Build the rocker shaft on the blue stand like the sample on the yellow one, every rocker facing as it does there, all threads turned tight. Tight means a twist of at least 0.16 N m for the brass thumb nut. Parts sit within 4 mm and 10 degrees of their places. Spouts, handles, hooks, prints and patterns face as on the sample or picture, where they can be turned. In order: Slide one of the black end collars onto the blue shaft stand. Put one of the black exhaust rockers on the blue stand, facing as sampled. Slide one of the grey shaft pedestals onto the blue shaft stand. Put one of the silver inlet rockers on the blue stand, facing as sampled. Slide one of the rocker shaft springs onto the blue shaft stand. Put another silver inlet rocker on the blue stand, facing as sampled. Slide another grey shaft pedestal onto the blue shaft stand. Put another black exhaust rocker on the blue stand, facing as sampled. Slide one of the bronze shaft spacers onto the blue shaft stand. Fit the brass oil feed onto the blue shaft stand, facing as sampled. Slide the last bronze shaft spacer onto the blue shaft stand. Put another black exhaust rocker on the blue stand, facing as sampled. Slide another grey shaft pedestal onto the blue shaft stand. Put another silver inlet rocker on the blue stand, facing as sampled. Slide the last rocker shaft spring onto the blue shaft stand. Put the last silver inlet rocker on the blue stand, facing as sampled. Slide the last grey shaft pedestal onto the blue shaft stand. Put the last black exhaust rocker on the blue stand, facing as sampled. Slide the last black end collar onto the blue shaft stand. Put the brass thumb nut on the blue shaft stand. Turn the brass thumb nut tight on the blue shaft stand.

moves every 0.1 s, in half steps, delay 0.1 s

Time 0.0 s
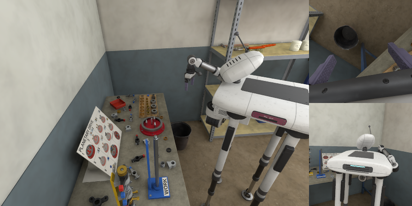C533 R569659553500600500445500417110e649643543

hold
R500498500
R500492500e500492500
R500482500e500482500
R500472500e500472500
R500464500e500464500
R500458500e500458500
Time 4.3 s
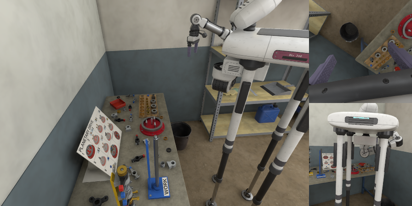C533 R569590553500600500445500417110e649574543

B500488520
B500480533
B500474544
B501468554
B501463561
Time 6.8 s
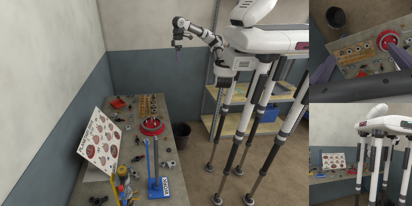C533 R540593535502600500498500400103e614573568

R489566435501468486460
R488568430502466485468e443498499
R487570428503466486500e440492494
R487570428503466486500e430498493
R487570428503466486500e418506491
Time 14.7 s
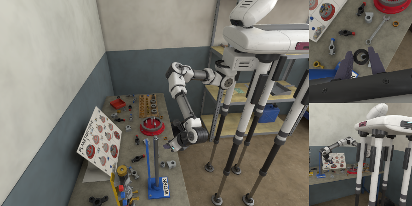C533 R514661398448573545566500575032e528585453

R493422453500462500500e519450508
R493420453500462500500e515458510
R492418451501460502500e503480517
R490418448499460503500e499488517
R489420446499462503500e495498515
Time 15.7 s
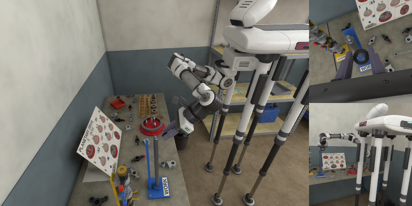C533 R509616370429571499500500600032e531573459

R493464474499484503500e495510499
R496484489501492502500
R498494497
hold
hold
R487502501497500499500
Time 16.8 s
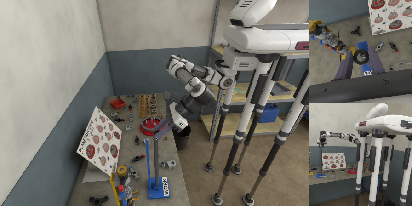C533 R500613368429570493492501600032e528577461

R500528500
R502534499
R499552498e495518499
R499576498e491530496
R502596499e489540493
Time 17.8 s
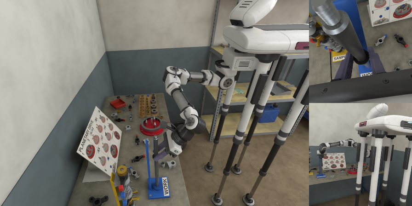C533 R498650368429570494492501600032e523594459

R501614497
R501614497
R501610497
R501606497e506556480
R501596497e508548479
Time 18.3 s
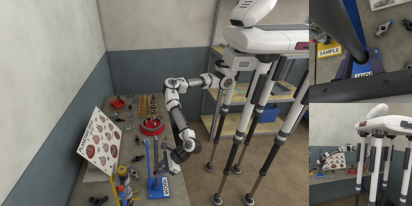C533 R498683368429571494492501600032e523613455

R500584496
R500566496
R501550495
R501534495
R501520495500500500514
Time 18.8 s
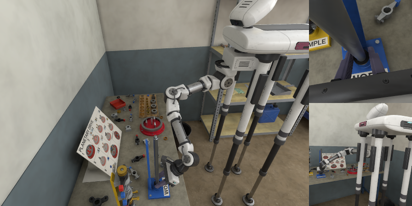C533 R498701368429570494492501600032e524621452

R500508496
hold
hold
hold
hold
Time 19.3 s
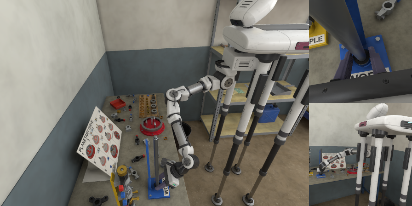C533 R499703367429570494492500600041e525623451

hold
hold
hold
hold
R498498501
R498498501
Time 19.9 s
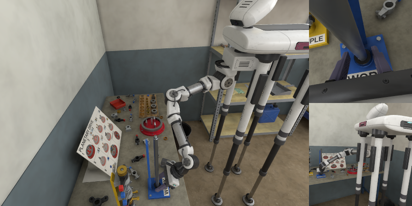C533 R499703367429570494492501600046e525623452

hold
hold
R512492500
R527484502
R549470508501494502500
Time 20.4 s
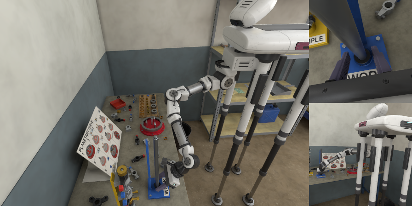C533 R500702367429570494492501600046e525623452

R559462513500486504540e490468515
R545466520499476505540e485462530
R518478526500468507540
R500486528498464508540
R494490529498462508540
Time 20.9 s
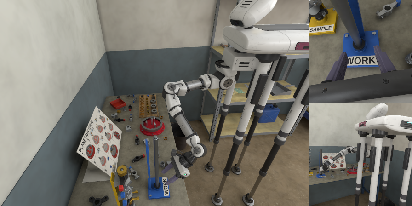C533 R510695372429567480473500596062e522615458

R487490529498462508534
R484492528495462508500
R483496526495462508500
R483496526495462508500e494474571
R482496527495462508500e497474569
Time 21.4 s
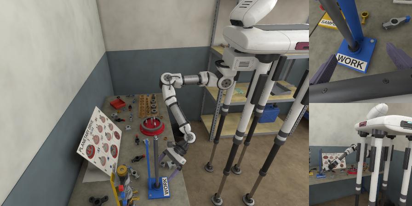C533 R506693379436561454442500581104e518609476

R480496529494462506500
R477498528496462505500
R475500529495462503500
R474498530497462502500
R472498531497460502500
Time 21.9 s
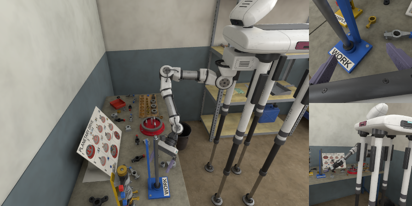C533 R501692387453556432418500557104e518604496

R472500531498460501500
R470504532500460500500
R470504532502462499500
R469504533502462499500
R467504531503460498500
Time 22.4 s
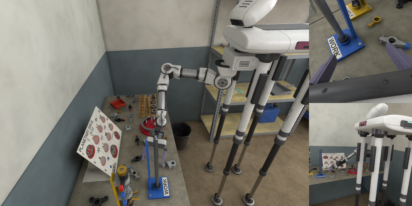C533 R493693395479556420403499524104e521606513

R466506532506460499500
R464508533507462500500
R465508535507462500500
R464508533507462500500
R464508533509462499500
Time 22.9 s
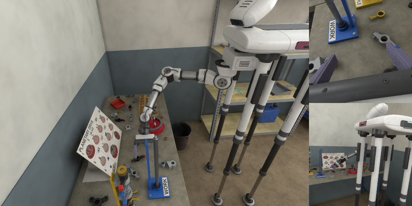C533 R484695404508561421401499489104e523614518

R461510533510462501500
R461510533511462503500
R463512532512464504500
R465512528512468504500
R473508521509476504500
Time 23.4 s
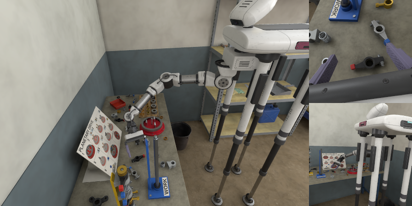C533 R473697413531568434410500457104e520620506

R483506515507486503500
hold
R497500502501498502500
hold
R500500500500500500500
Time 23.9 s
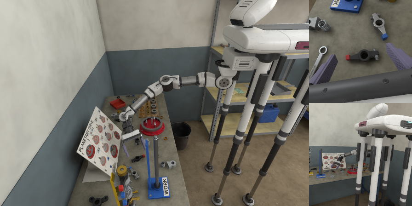C533 R470698416536571440414500449104e519622498

hold
hold
hold
R502500499
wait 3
R502508496
R506518491502500499500
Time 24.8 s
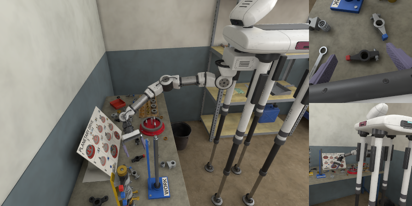C533 R470698416536571439414500449104e519622498

R508532490e501510486
R508540490500502500500
R506540494
R503534498
R500522500
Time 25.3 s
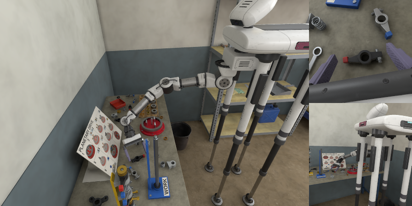C533 R472707414536571439414500450104e519627495

R500514500
hold
R500502500
R500500500500500500473
hold
hold
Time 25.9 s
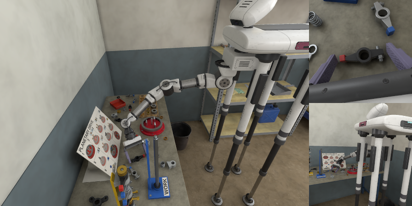C533 R472709414535571439414500450104e519628495

hold
hold
hold
hold
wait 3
R499490498
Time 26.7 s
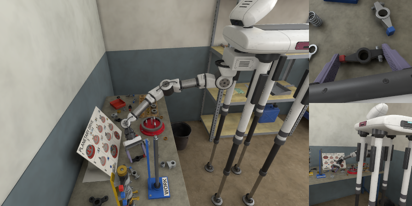C533 R472709414535571439414500450087e519628495

R499480498
R500460500
R504444500503502501500
R514424492507506503500
R527414486510510505500
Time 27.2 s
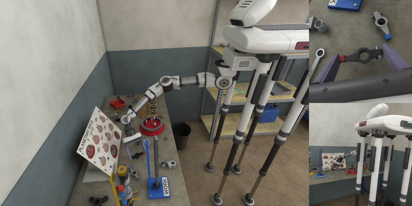C533 R473700413534572440413500451087e519623498

R538408482516514507500e506380529
R548410478520518509500e512360509
R554412474522520510500e522360498
R559414474523522507500e529378494
R559414474519524505500e531404500
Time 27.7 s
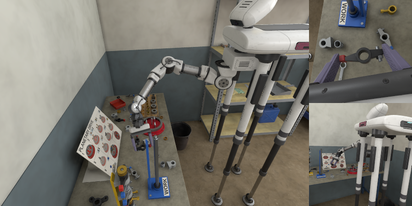C533 R484677408519584449406500465087e521591503

R557412475511526503500e531424512
R552406478502526499500e531442528
R549402480493528497500e529458541
R544402483485528498500e528478558
R537406484476528498500e526494566
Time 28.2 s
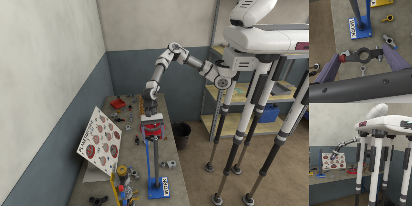C533 R498653402506586449401500488087e529572508

R529414487471526499500e525502564
R523424484474528499500e524496551
R516436481477530500500e525478527
R513446476482532501500e528456504
R511454472488536503500e523456488
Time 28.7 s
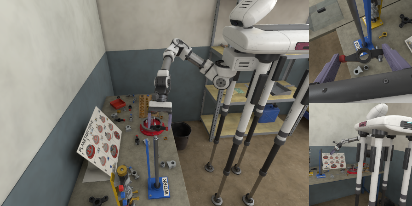C533 R505633397490573432401500515087e536568521

R510460470492538502500e509474483
R508466467494538501500e497490479
R504468467494538501500e489498469
R503472466496538500500e480508463
R503472466496540500500e470518455
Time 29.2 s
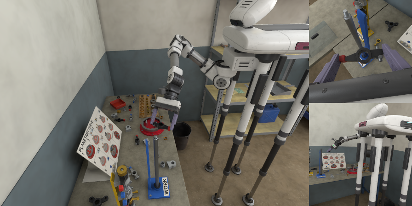C533 R506624389465568435411499546087e538562516

R502476464498540501500e464526445
R500478465498540501500e463530436
R500480465500538500500e466532427
R500480465500538500500e468534419
R502482464502538499500e472536412
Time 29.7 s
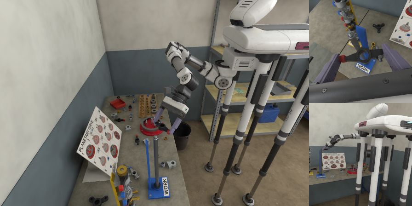C533 R507618380444567450433500574087e530568501

R502484464501540497500e476538407
R502486464501538497500e483540405
R500486465502538499500e489542401
R500488465503538498500e498536401
R500488465502538496500e511514407
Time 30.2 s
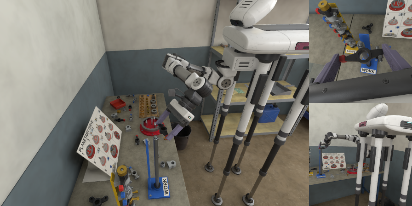C533 R507614370432568473463500593087e524579477

R499490468501536497500
R500490469501534497500
R501492478501524497500
R501494486499516498500
R499496494
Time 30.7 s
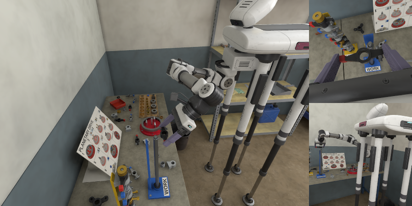C533 R507611363429570493490500600087e529580456

hold
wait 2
R488500507
R473502514503500501500
R460508522
R458514523
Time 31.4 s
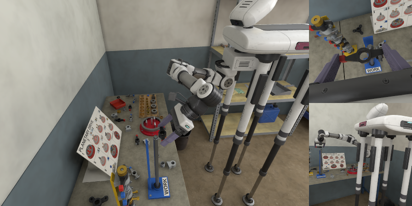C533 R504611364429570495492499600087e529580455

R473520517
R490524506
R498528501
R500532500
R500552500
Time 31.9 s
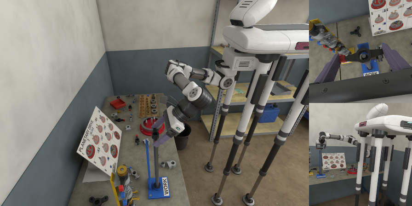C533 R498617367429570495492499600087e526583459

R500574500
R500594500
R501604502
R501610502
R500612500
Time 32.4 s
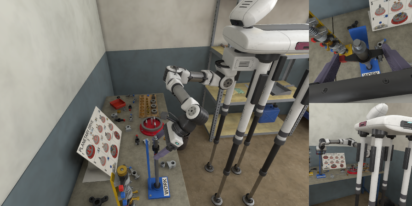C533 R498637367429570495492499600087e524592459

R500612500
R501612502
R501610502
R501610502
R500610500
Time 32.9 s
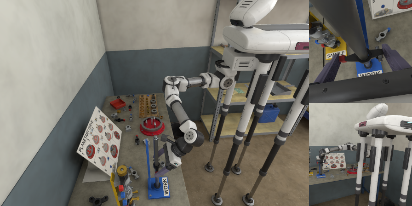C533 R498666367429570495492499600087e522607457

R501604502
R499592503
R499578503
R499564503
R501550502
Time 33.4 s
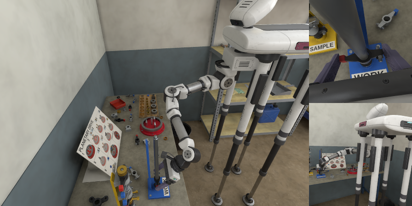C533 R498692367429570495492499600087e524621454

R499532503
R499520503500500500514
R499508503
hold
hold
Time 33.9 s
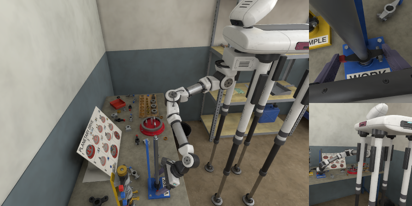C533 R498701367429570494491500600087e525626453

R500498500
hold
hold
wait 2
R507496500
R517490501
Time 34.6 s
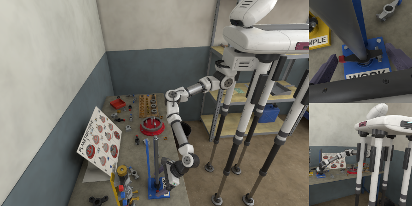C533 R498701367429570495492499600101e525626454

R534482503
R549476508500502500500
R560470527499508498500
R562466552501516497460e491484517
R538472582500524496460e485486537
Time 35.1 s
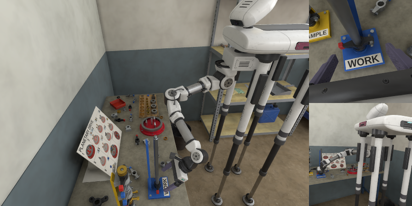C533 R510695371429571497495500600101e524624454

R512482605499532494460e479474555
R484494617501536495500e479470562
R471498618502538496462e482480567
R462504614501538497500e484494575
R455506611500536500500
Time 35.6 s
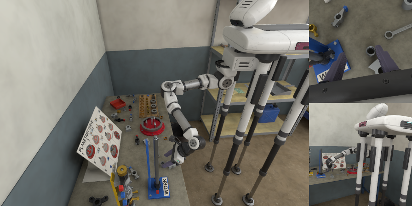C533 R509691399434573516524500597061e519619468

R450508607501534502500e492488568
R447510606501536502500e495470557
R446510605502536503500
R444512601504534502500
R444512597504532502500
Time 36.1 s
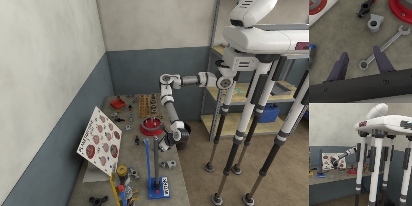C533 R494694429442572538556500583052e517615489

R449510587504528502500
R462508565502522503500
R476506542501514502500
R489502521
hold
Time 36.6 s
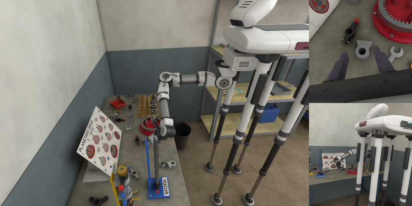C533 R486696444448570549569500572052e518616497

hold
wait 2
R495510503
R490522506
R489536509
R489546509501502502500
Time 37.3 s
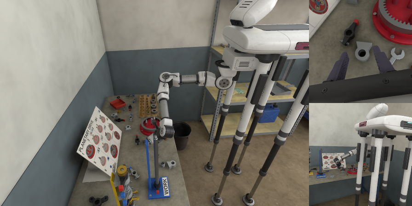C533 R485698445448570549569500573052e518617498

R492546507
R497538502500500500500
R500526500
R500516500
R500508500
